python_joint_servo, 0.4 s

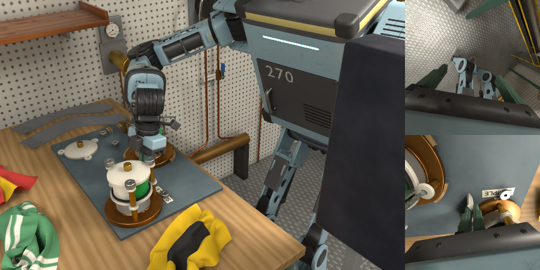R joints 83 44 -75 107 60 -85 -120, 501 -208 859, 20 0 -98, -2 100 0, 6. L joints -25 8 3 137 -156 84 -155, 153 221 708, 8 -29 -95, 37 -88 30, 110. Torso joints 448. Base. Camera 976 542 1487, -59 -63 -51, -72 69 -3
right.servo_j([1.454, 0.763, -1.305, 1.866, 1.039, -1.491, -2.101])
right.gripper.move(0.006)
left.servo_j([-0.443, 0.137, 0.049, 2.387, -2.721, 1.463, -2.698])
left.gripper.move(0.110)
torso.move(0.448)
base.move(0.000, 0.000, 0.000)

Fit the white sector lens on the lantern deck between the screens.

right.servo_j([1.483, 0.776, -1.281, 1.901, 1.068, -1.542, -2.060])
right.gripper.move(0.000)
